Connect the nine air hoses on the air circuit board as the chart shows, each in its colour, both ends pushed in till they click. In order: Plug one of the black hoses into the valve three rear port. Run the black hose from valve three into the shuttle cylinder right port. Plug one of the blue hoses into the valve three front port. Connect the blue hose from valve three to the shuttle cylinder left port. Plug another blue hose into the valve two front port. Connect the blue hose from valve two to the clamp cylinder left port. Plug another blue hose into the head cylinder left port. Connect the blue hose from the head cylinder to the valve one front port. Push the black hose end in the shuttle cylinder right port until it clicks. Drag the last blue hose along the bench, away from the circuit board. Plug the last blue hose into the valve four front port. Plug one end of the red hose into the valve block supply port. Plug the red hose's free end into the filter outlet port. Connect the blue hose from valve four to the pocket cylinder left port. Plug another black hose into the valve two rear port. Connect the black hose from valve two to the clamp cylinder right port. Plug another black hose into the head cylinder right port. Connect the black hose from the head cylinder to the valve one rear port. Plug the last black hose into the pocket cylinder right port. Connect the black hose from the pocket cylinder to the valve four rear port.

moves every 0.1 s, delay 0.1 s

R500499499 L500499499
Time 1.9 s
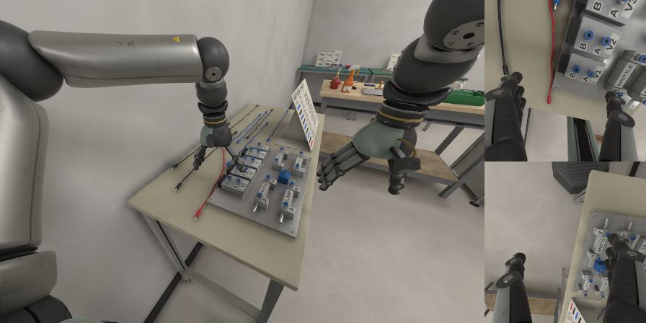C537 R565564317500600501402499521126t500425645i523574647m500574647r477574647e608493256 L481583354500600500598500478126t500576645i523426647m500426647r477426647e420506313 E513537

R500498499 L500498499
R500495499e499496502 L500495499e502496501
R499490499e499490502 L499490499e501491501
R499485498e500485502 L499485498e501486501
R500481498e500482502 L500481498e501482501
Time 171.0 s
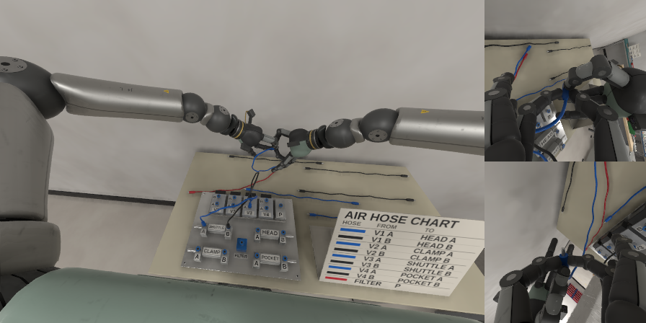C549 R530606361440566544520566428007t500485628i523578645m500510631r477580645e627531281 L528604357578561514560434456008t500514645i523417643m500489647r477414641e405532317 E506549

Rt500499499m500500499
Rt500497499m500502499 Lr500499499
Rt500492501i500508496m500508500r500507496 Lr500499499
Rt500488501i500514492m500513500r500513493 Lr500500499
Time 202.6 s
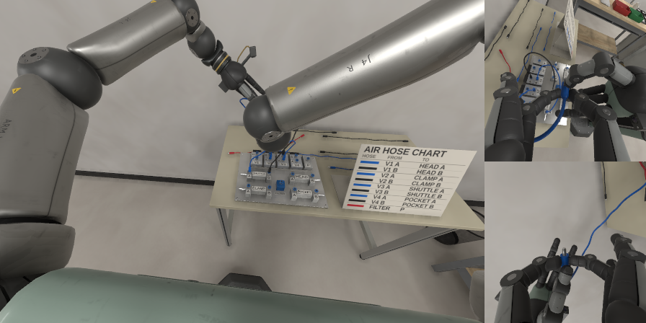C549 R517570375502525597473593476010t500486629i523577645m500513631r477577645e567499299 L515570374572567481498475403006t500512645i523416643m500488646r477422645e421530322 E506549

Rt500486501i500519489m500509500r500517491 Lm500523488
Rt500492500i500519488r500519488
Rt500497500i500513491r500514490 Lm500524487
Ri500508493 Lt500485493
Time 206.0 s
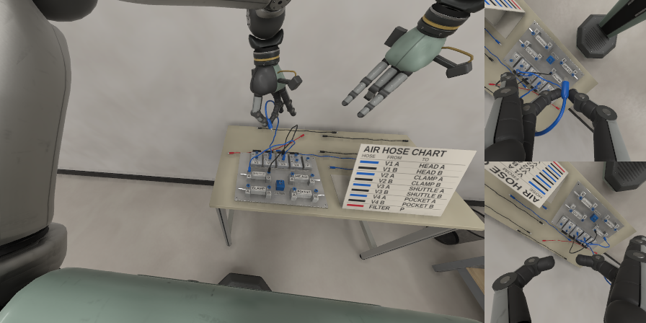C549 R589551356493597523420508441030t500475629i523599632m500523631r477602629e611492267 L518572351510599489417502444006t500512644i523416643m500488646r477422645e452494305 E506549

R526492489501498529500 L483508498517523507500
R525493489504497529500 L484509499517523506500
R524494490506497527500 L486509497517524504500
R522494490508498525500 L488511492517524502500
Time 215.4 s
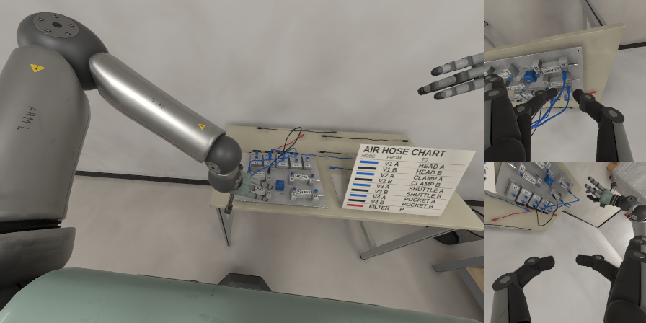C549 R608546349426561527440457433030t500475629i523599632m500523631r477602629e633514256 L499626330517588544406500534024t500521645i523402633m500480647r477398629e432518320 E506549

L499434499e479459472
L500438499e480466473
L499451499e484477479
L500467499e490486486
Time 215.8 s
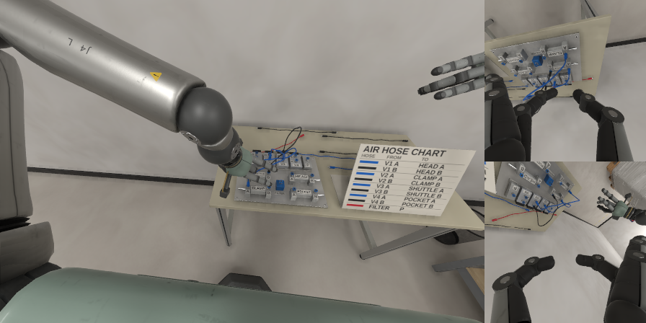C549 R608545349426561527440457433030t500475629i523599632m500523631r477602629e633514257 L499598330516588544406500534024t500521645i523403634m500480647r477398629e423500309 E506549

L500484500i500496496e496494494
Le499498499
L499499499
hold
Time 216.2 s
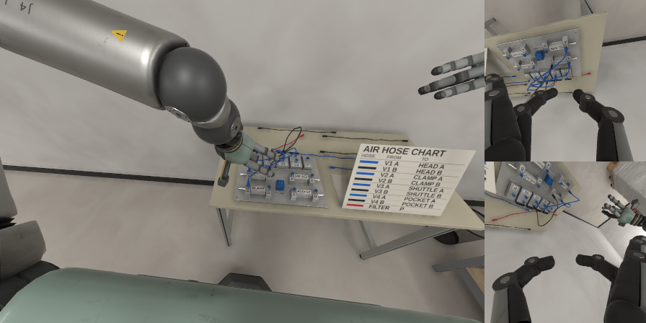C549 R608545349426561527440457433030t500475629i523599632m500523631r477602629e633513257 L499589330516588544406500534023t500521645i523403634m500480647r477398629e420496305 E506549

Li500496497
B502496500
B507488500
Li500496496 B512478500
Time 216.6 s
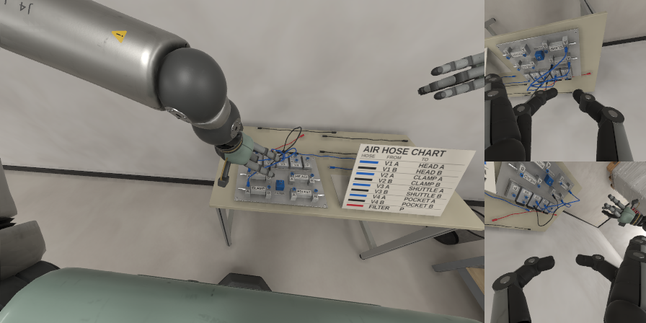C549 R608545349426562527440458433030t500475629i523599632m500523631r477602629e634514257 L499589330516588544406500534023t500521645i523402633m500480647r477398629e421496305 E506549

L504501502500500500500 B516469500
Li500496497 B520462501
B524455501
B528449500
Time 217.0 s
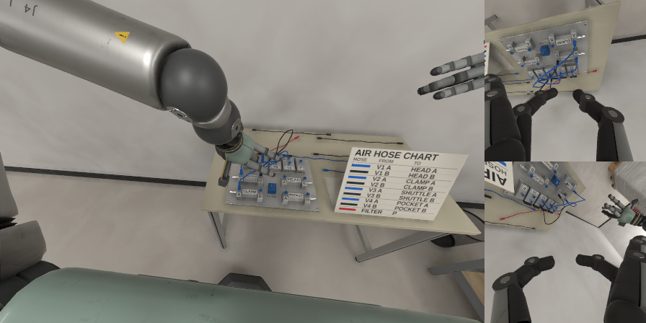C549 R609546349426562527440458433030t500475629i523599632m500523631r477602629e634513257 L500590330516588544406500534023t500521645i523401632m500480647r477398629e421496305 E506549

B529446500
B531442501
B532440501
L500499499 B533441500
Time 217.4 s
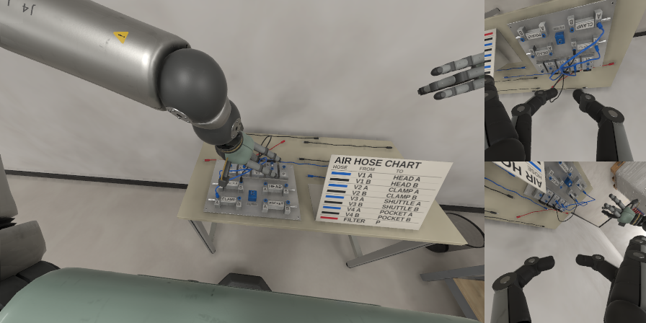C549 R609545349426562527440458433030t500475629i523599632m500523631r477602629e634514257 L500590330516588544406500534023t500521645i523397629m500480647r477398629e421496305 E506549

B532441500
B531443501
B529447501
B526452500
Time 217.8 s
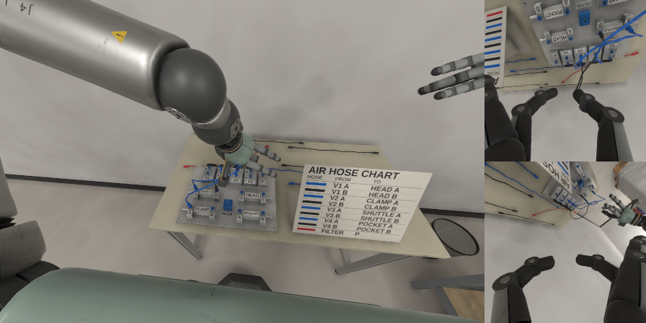C549 R608546349426561527440457433030t500475629i523599632m500523631r477602629e633514256 L499590330516588544406500534024t500521645i523397629m500480647r477398629e419496304 E506549

R496498498 B522458500
B518465501
B514474501
B510482500
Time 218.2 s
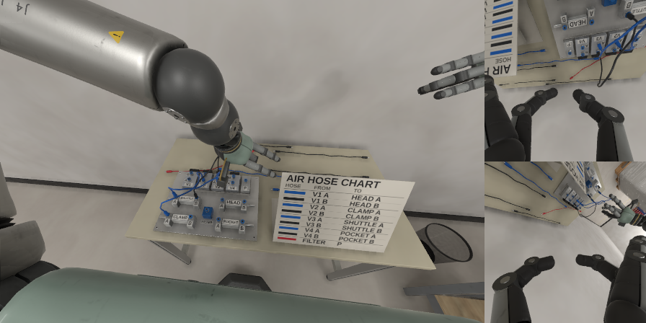C549 R608546349426561527440457433030t500475629i523599632m500523631r477602629e632514256 L499589329516588544406500534024t500521645i523397629m500480647r477398629e418496304 E506549

B505491500
hold
hold
hold
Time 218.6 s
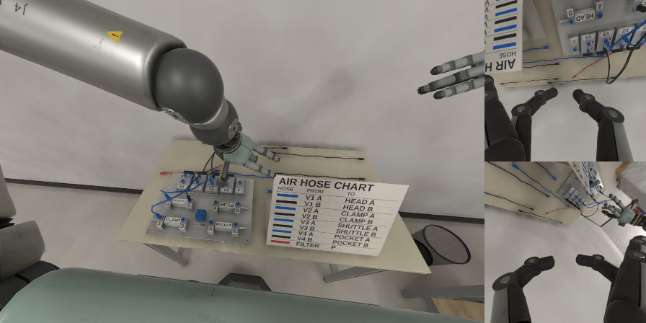C549 R607546349426561527440457433030t500475629i523599632m500523631r477602629e632514256 L498589329516588544406500534024t500521645i523397629m500480647r477398629e418496304 E506549

hold
hold
R501500500 Lt500501501m500499500
Lt500509504m500491503
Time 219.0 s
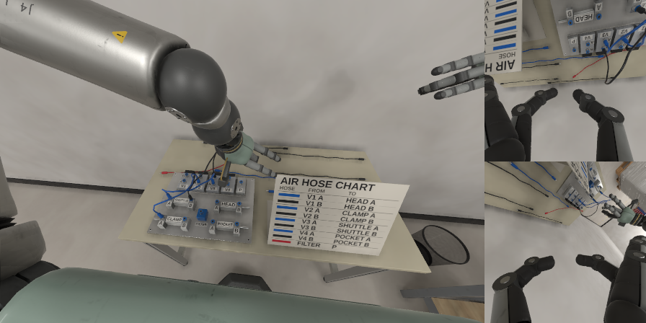C549 R608545349426561527440457433030t500475629i523599632m500523631r477602629e633514257 L500589330516588544406500534024t500521645i523397629m500480647r477398629e420496305 E506549

Lt500525506m500473505
R496498497 Lt500541503m500459502
Lt500545498m500456497
L499499499m500468495
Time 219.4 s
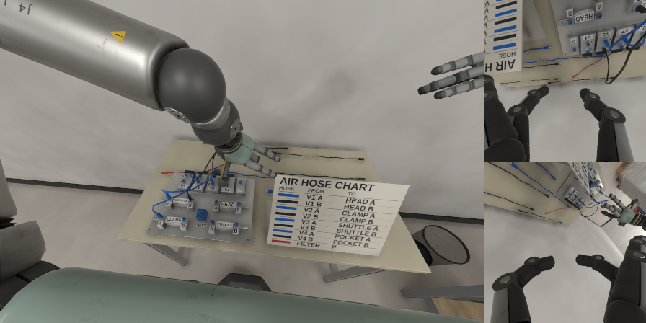C549 R608545349426562527440457433030t500475629i523599632m500523631r477602629e633514257 L499589330516588544406500534064t500540650i523397629m500458652r477398629e420496304 E506549

hold
Lt500512496
hold
Lt500504498
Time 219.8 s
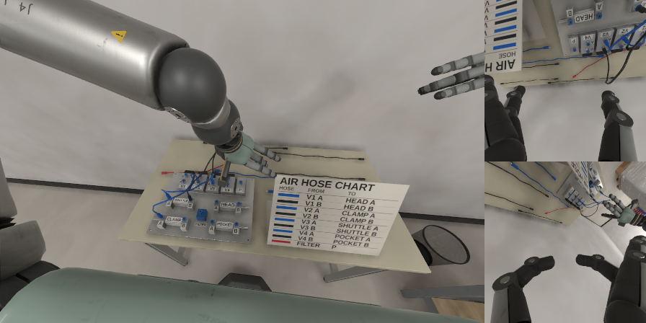C549 R608545349426561527440457433030t500475629i523599632m500523631r477602629e633514256 L499589330516588544406500534126t500572647i523397629m500427647r477398629e420496304 E506549

Rt500493507m500507506
Rt500477516m500523515
Rt500460517m500536516
Rt500457510m500540510
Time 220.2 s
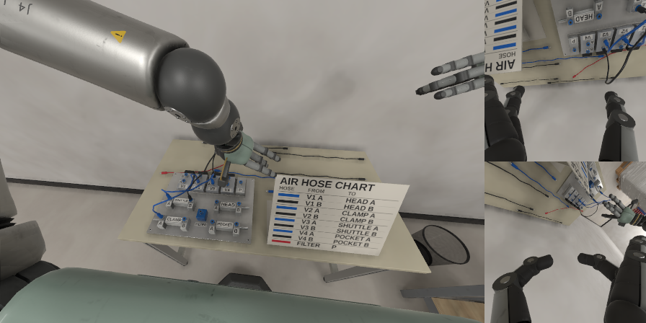C549 R608545349426562527440457433036t500473632i523599632m500526634r477602629e633514257 L499589330516588544406500534126t500575645i523397629m500426647r477398629e420496304 E506549

Rt500468502
Rt500481498m500518499
Rt500492498
Rm500504499
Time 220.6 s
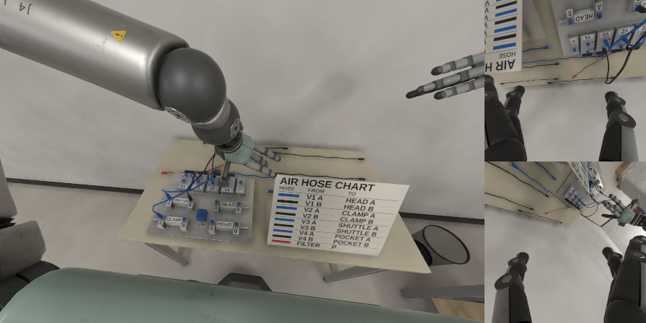C549 R608545349426561527440457433125t500427646i523599632m500570647r477602629e633514256 L499589330516588544406500534126t500576645i523397629m500426647r477398629e420496304 E506549

R497499499t500502500m500498500 L499498500t500497500m500502500
R494500499497502500500t500505500m500494500 L501494505499502501500t500494500m500505500
R489501500493504501500t500508500m500491500 L504489513498504502500t500491500m500508500
R481503501487507502500t500510500m500490500e498499505 L508480525497507503500t500490500m500510500
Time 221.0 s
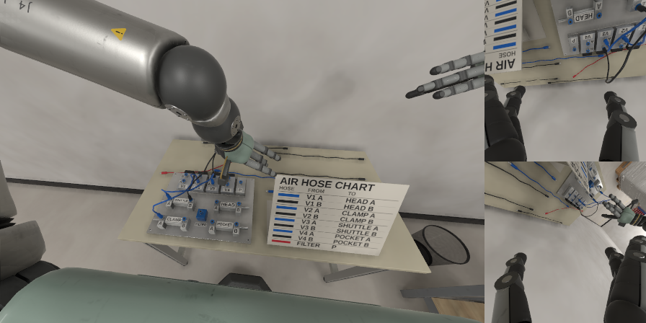C549 R607546349426562527439456434126t500427645i523599632m500571647r477602629e633514257 L500588331516589544406500535126t500573645i523397629m500429647r477398629e420496304 E506549

R473505502482510502500t500510499m500489499 L512473535495510505500t500489500m500510500
R469505502479513503500t500508499m500490499 L515469542494513506500t500491500m500510500
R468506503479514503500t500507499m500490499e499504508 L518471544493516506500t500493500m500510500e524496503
R467506502479516504500t500506500m500490500e499505507 L521479543493519505500t500494500m500510500e533498505
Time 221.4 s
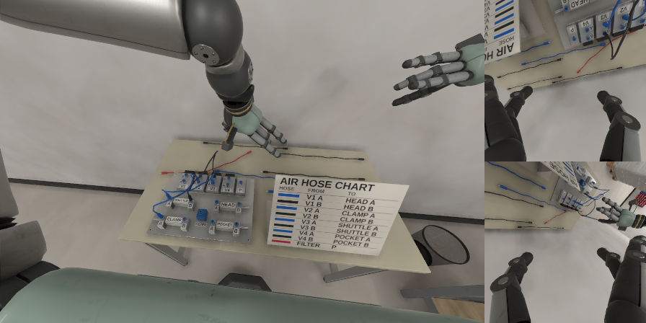C549 R598548350428565522433440456102t500438645i523599632m500558647r477602629e633515259 L505578345515592535413496549103t500561645i523397629m500441647r477398629e422496305 E506549

R466505501479517504500t500506500m500489500 L523491537493521505500t500494499m500510499e539503508
R467506501480517504500t500507500m500488500 L523508529493523504500t500493499m500510498e541510513
R466506502481518504500t500509500m500488500 L523522523493525503500t500493500m500511494
R465507502481518505500t500509500m500488500 L522533518494526502500t500492500m500511490
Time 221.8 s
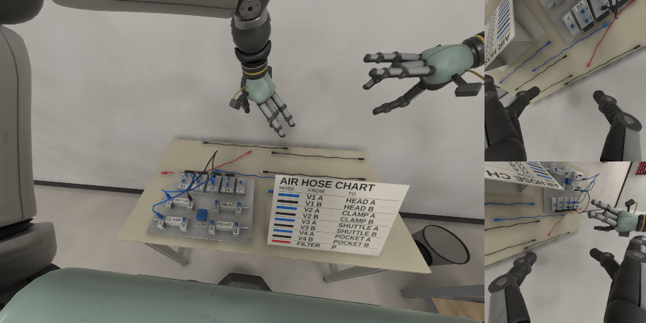C549 R583551351429568518430428494084t500444645i523599632m500546646r477602629e633518261 L515575361516597518432498573084t500555645i523397629m500453646r477398629e438496308 E506549

R465507502482519506500t500509500m500488500 L521538514494526501500t500492499m500511487
R466506502483520506500t500509500m500488500 L519541507495524500500t500491496m500510489
R467506501483520507500t500509500m500488500 L517544501496522499500t500491492m500510493
R466506500483520508500t500509500m500495500 L514550493497519498500t500491490m500510497
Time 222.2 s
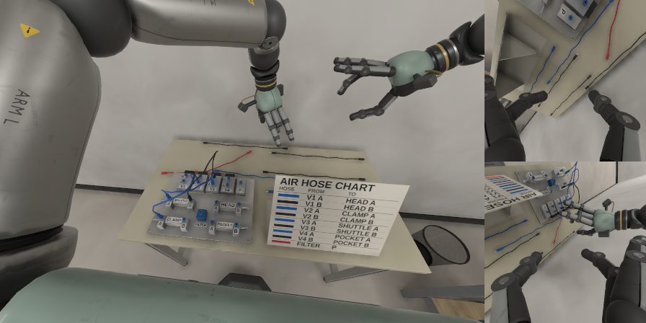C549 R569554353429568520440427533061t500454645i523599632m500532646r477602629e635524263 L525591367518598502464505593061t500546644i523397629m500467634r477398629e453507314 E506549

R466506501483521509500t500509500m500495500 L511554487498516498500t500491487m500510499
R468506501484520509500t500510500m500497500 L508556483499513497500t500491490m500505500
R472506501487517509500t500512500 L507557480499512497500t500491494m500505500e505531511
R480504500491512507500t500512500 L507558478499512497500t500493498e507531509
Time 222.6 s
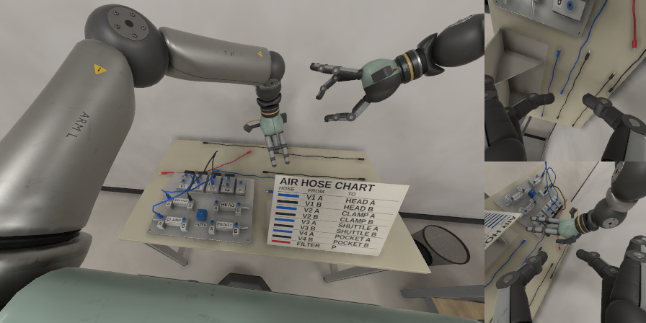C549 R555557354427564524463434565044t500463645i523599632m500525646r477602629e635530266 L531614363520598493489510599038t500534631i523397629m500478631r477398629e457519320 E506549

R488502499494508505500t500504499m500493499r500499501 L507556478499511498500t500494500
Rt500511497i500500499m500481494r500495504 L505554480500510498500t500494501
Rt500503500i500503497m500500501r500501500 L504552483500508498500t500494500
R498499499500500500500t500505499i500503497m500499499r500501500 L502546488500506498500t500495500
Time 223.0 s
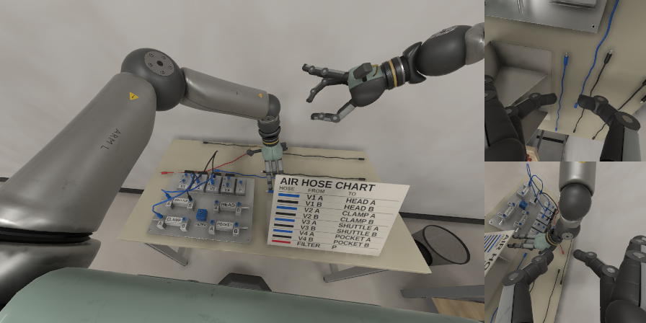C549 R550558354426561527477439576031t500472645i523599632m500521646r477602629e636533266 L534636355521597488504512599029t500527629i523397629m500480631r477398629e460532323 E506549

Rt500500501i500505495m500511503r500503498 L500538492t500498500e505534503
R498499499 L499526496500501499500t500499499i500502502m500505498r500501501
L498515498t500499500i500501500m500501500r500499500
L498506499t500499499i500501501m500502499
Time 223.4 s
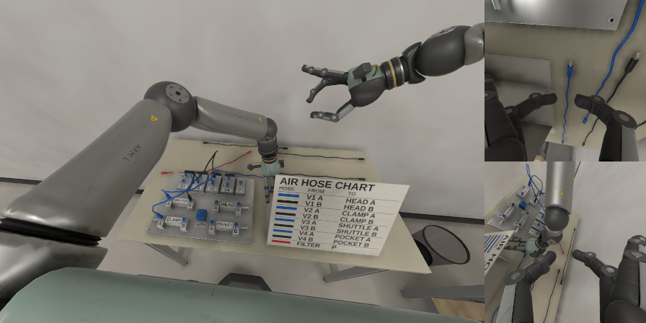C549 R549559354426561527478439576027t500476644i523598633m500521646r477602629e636533266 L535656350522596485512512598024t500523629i523397629m500481630r477398629e462545325 E506549

Lt500498500i500499499m500498501
hold
hold
L498504499
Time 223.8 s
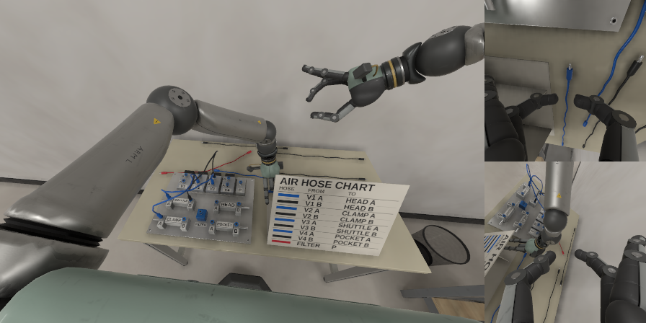C549 R549558354426561527478439576030t500476645i523598633m500523647r477602629e636533266 L535657350523596485512512599022t500521629i523397629m500482630r477398630e462547325 E506549

L497510499
L497518498
L496524498e503525500
L496524498500499500500
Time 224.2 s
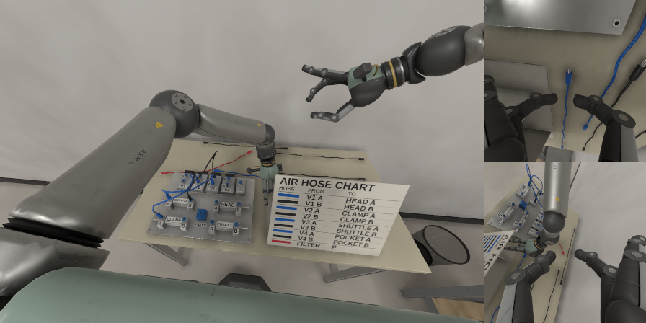C549 R549558354426561527478439576030t500476645i523598633m500523647r477602629e636533266 L535662350523596485512512599022t500521629i523397629m500481631r477399630e463550325 E506549

L497520499
L498516499
L498514498
L499510498e504514498
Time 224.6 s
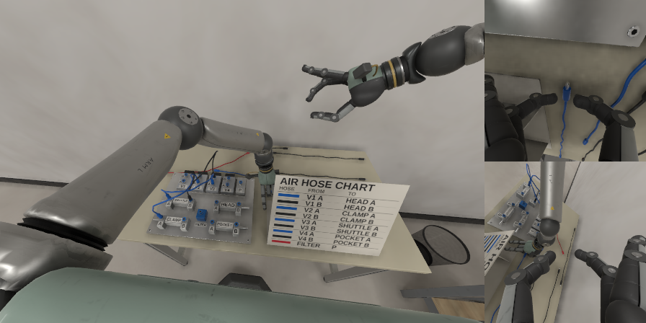C549 R549558354426561527478439576030t500476645i523598633m500523647r477602629e636533266 L534671350523596485511512599022t500521629i523397629m500481631r477399630e464558324 E506549

L499506499t500498500m500502500e501515498
L498503499t500495500m500505500e501510499
L498503499
Lm500505500
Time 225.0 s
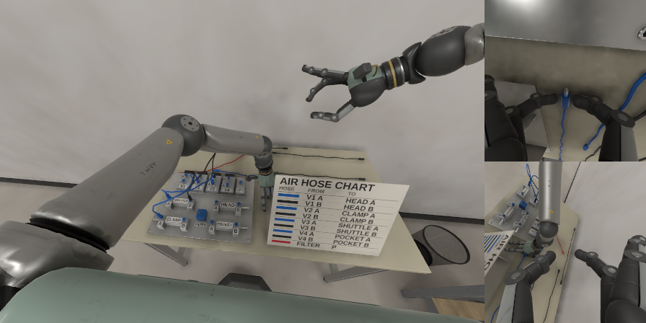C549 R549559354426561527478439576030t500476645i523598633m500523647r477602629e636533266 L534674350523596486511512599019t500519628i523397629m500483631r477399630e463562324 E506549

L498502497t500498501m500505500
Lt500498501m500505500
Lt500498501m500505500
Lt500500499i500501501m500504498r500499499
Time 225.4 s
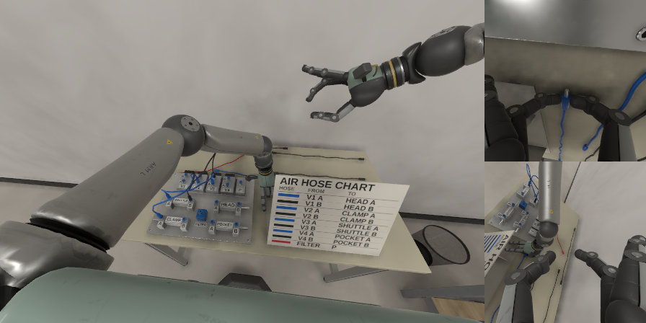C549 R549558354426561527478439576030t500476645i523598633m500523647r477602629e636533266 L534675350523596486511511599009t500515628i523397629m500488631r477399630e463562324 E506549

Lt500494496i500505504m500513491r500501501
Lt500489493i500506505m500521484r500504504
Lt500487493i500506505m500522484r500507506
Lt500486493i500506505m500523485r500508506
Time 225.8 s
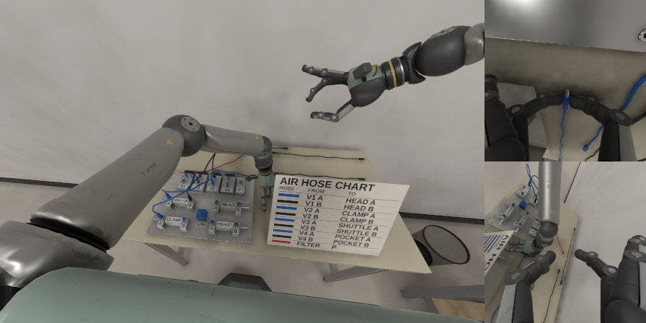C549 R549558354426561527478439576030t500476645i523598633m500523647r477602629e636533266 L534675350523596486511512599006t500515627i523401632m500490629r477400632e464563324 E506549

Li500506505
L498499498i500507505m500523484r500506504
L498497498t500486492i500507504r500506504
L499490498i500507504m500523483r500507504
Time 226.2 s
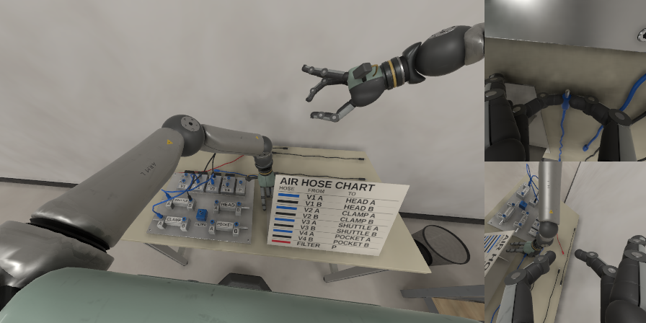C549 R549558354426561527478439576030t500476645i523598633m500523647r477602629e636533266 L534675350523596486511512599006t500514627i523407637m500491630r477408638e464563324 E506549

L499482499t500489494i500507504m500519487r500507504
L499472500t500492496i500507504m500515491r500505503
L499465501501499501500t500494497i500507504m500511493r500505503
L497460506505497504500i500507503
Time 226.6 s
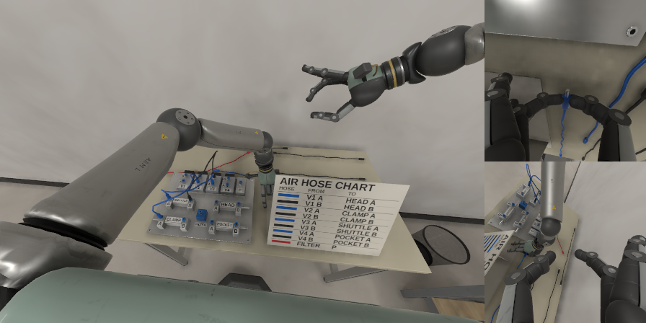C549 R549558354426561527478439576030t500476645i523598633m500523647r477602629e636533266 L534668350523596486511512599006t500514628i523415642m500491631r477416642e461558325 E506549

L497459511508494506500i500505502r500502501
L495459519513491509500t500493496m500512492
L494460525518489511500
L493461528521488511500t500491495m500514490e522468490
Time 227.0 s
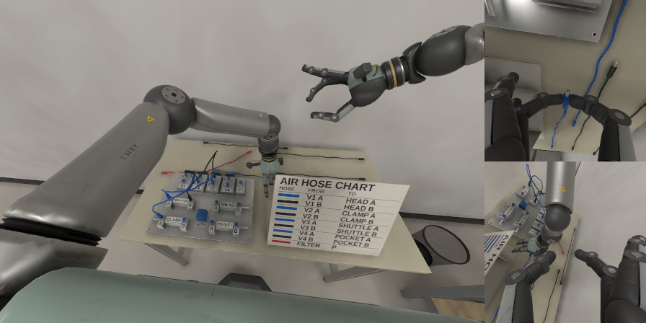C549 R550558354426561527478439576030t500476645i523598633m500523647r477602629e636533266 L533651356515599500502500600006t500514628i523422645m500491631r477419644e461545325 E506549

L493460530523489510500t500490494m500517489
L492458531526490508500t500488493m500519487
L491460530528491506500t500487492m500521485e511488493
R496500501498501500500 L490460530529494503500t500486491m500523483
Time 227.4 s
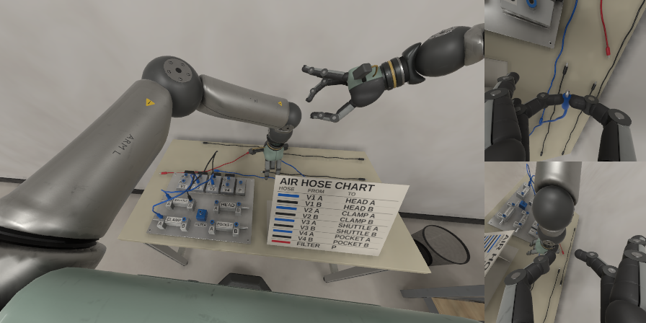C549 R549559354426561527478439576030t500476645i523598633m500523647r477602629e636533266 L529634370498594534488466593006t500514628i523422645m500491631r477419644e469531321 E506549

R494502505495502500500 L489461527529497501500
R490506510489504501500 L486461520529499499500m500522484r500501500
R487510514484507502500 L484464509527501496500t500485491m500523483
R484513519480509502500 L479464497527504494500i500501501m500522484
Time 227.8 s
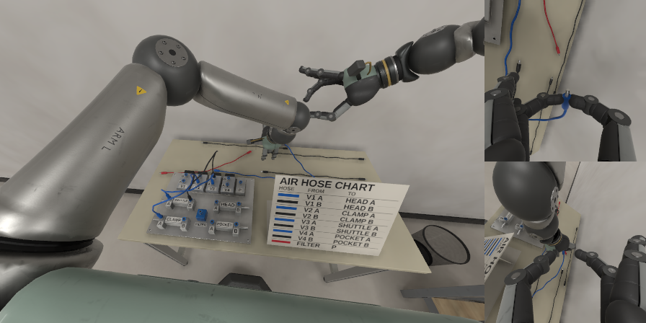C549 R548560357426563524481446582030t500476645i523598633m500523647r477602629e633532271 L525617383493571570484430570006t500514628i523422645m500491631r477419644e469524319 E506549

R482514521477509502500 L476464488526506493500t500488493m500519487r500502501
R482514521477510502500 L476467484523508493500t500487492m500522485r500503501e489482495
R483514522477510501500 L478470484521509493500t500485491m500524483e497482492
R483514522476510501500 L483478486515507495500t500485490m500525482e501487494
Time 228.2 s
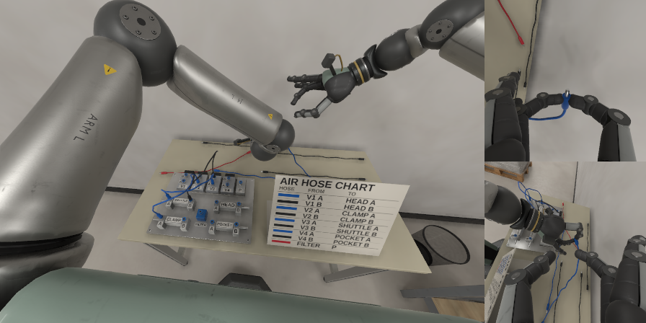C549 R541566365427567513494475597030t500476645i523598633m500523647r477602629e623531285 L516601380506541591480411541005t500514628i523423646m500490631r477421645e462515317 E506549

R483514522477510501500 L490486490509505497500e500496498
R482516521478510501500 L495493495505502498500t500486491m500523483
R481516518481509501500 Lt500489493i500501500m500518488r500501501
R478517511487506500500 Lt500493496i500502500m500513493r500502501
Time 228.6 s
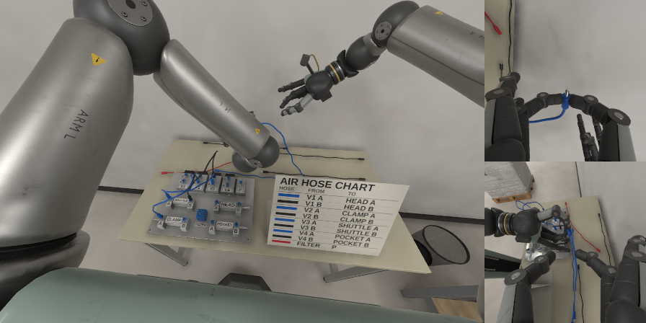C549 R534573375426567499509511599030t500476645i523598633m500523647r477602629e606529300 L512594376515526595478407528005t500514628i523423646m500491631r477423645e462511315 E506549

R477519505492504500500 Li500501500r500501500
R477518500496502500500 Li500499500
R479517497 Lr500499499
R484512497e497509504
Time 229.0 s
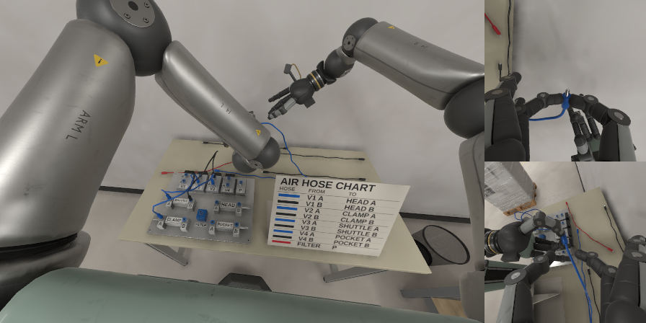C549 R525582378426567494515526596030t500476645i523598633m500523647r477602629e596534306 L512594376515525596477407528006t500514629i523424646m500491631r477425646e463512315 E506549

R489508497e498504502
R495503498
hold
hold
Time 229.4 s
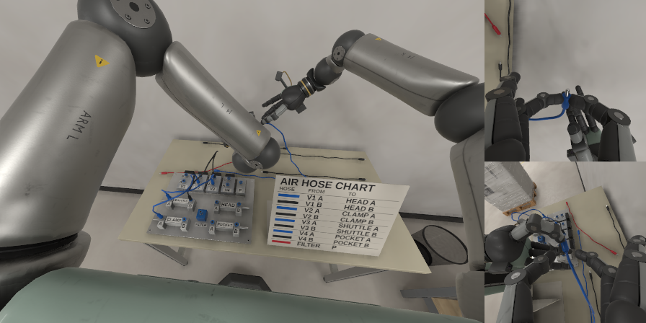C549 R520586378426567494515525596030t500476645i523598633m500523647r477602629e596536307 L512594376515525596478407528006t500514629i523423646m500491631r477424645e463512315 E506549

hold
hold
hold
L498499498
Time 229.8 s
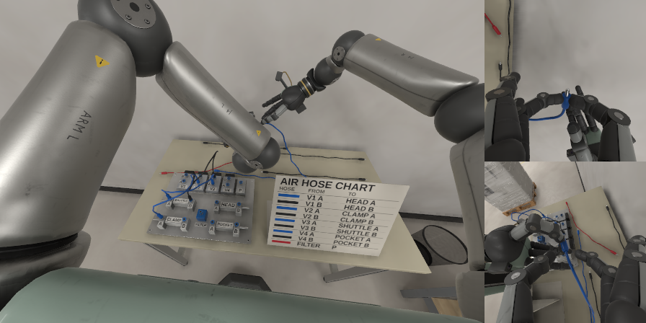C549 R520586378426567494515525596030t500476645i523598633m500523647r477602629e596536307 L512594376515525596478407528006t500514629i523423646m500491631r477424645e463512315 E506549

R499499497
hold
R499500498
hold
hold
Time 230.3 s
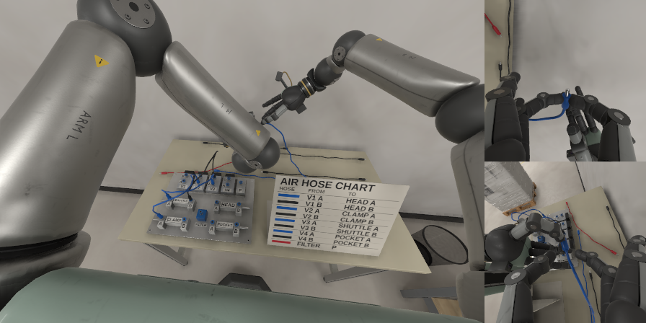C549 R520586378426567494515525596030t500476645i523598633m500523647r477602629e597536307 L511594376515525596478407528006t500514629i523423646m500491631r477424645e463512315 E506549

hold
hold
R498499498
R496501498
